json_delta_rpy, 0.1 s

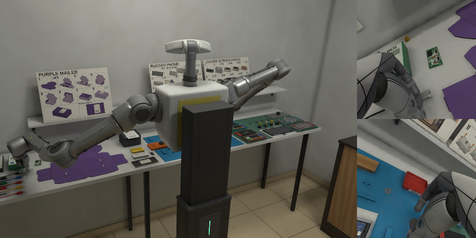R 462 -460 153, 0 0 -100, 97 -24 -1, 5, tips 17 35 122, 18 66 124, 7 47 80, -11 43 72. L 553 728 18, 1 -11 -99, -99 -14 0, 0, tips 18 -40 122, 19 -60 123, 7 -48 70, -11 -45 62. Base. Camera -1135 665 896, 83 -43 -35, -45 -89 2

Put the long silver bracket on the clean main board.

{"left": {"position": {"x": 0.3, "y": -1.7, "z": 2.1}}}
